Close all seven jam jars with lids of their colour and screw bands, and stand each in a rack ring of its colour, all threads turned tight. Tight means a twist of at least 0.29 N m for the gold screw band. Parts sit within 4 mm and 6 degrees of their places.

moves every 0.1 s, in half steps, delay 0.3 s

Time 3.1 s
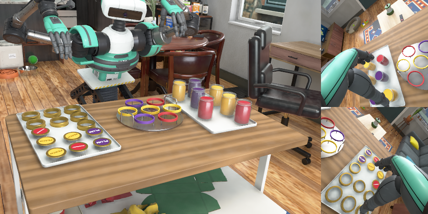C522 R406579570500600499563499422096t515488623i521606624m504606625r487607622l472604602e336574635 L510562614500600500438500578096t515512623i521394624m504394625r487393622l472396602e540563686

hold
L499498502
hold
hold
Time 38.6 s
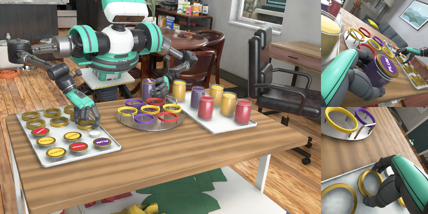C522 R433641544502600498593498463065t515506625i524587626m506586625r490541558l479540553e349592610 L490633631414523454453501588059t515489624i521416626m504414625r488415622l472419609e549627754

R541452559500434500500
R553452574502416501500e541526462
R558452584502406501500e559532452
R561450586500400500500e575534446
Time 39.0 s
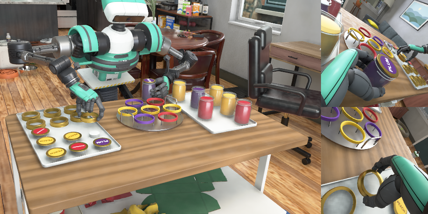C522 R437634550502600498599498483065t515506624i523587626m506586625r490542556l478541552e350592609 L490633631414523454453501588059t515489624i521416626m504414625r488415622l472419609e549627754

R561454591502400501500e590534444
R562454589502400501500e604526445
R562454589502400501500e615518450
R561454591500398500500e622508457
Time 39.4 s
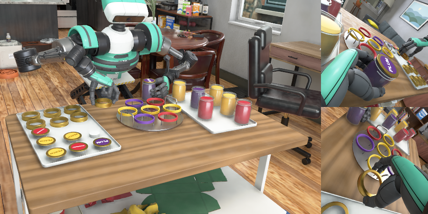C522 R448624566502600499588498547065t515506624i523587626m506586625r490542556l478541551e361598600 L490633631414523454453501588059t515489624i521416626m504414625r488415622l472419609e549627754

R562454592500398500500e621486466
R562458592499400502500e615460476
R561466591499402502500e604428486
R561478594499402502500e596404497
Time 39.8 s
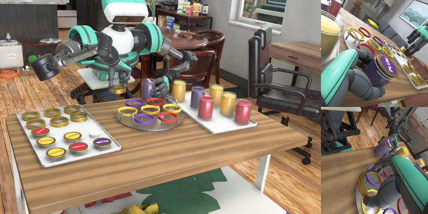C522 R460615584502600500537499593065t515506624i523587626m506586625r490542556l478541551e382602590 L490633631414523454453501588059t515489624i521416626m504414625r488415622l472419609e549627754

R561490594500402500500e598392510
R563500595500402500500e604394526
R563506595500402500500e610396544
R561510591500404500500e608406557
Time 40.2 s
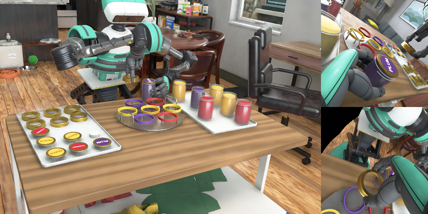C522 R473609603501600500468500595065t515506624i523587626m506586625r490542556l478541551e404589587 L490633631414523454453501588059t515489624i521416626m504414625r488415622l472419609e549627754

R556510583500412500500e599420568
R546508569500428500500e581442563
R533510549500448500500e554464549
R519500526501470498500e529480528
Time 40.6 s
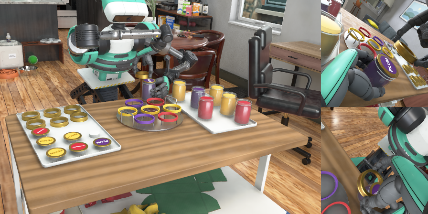C522 R485611621500600501416500554065t515506624i523587626m506586625r490542556l478541551e426569595 L490633631414523454453501588059t515489624i521416626m504414625r488415622l472419609e549627754

R505502510501488498500e510492511
Re500500500
R499500502
hold
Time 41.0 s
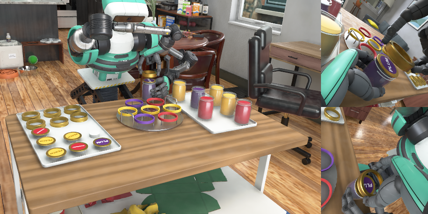C522 R491612630500600501403500524065t515506624i523587626m506586625r490542556l478541551e439560605 L490633631414522454453501588059t515489624i521415626m504414625r488415622l472419609e549627754

Rt501515500i499493500m500493499r500501500l500501499
R500504500t501516500i499492500m500492499
R500510500502500501500
R500520500t501516499
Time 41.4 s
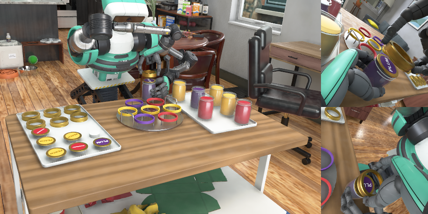C522 R491612630500600501403500524065t515506624i523587626m506586625r490542556l478541551e439560605 L490633631414523454453501588059t515489624i521415626m504414625r488415622l472419609e549627754

R502526501
R502528501
R500524500 Lt501460490
R500518500500502500500e498506496
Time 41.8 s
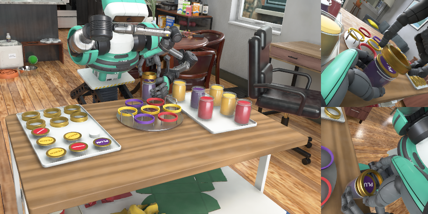C522 R491615630500600502403499524065t515506625i523587626m506586625r490543556l478542551e439561605 L490633631414523454453501588059t515489624i521415626m504414625r488415622l472419609e549627754

R500512500500512500500e497500498
R499506502500544500500e482496491
R500502500501580498500
R500500500501606498500e444500469
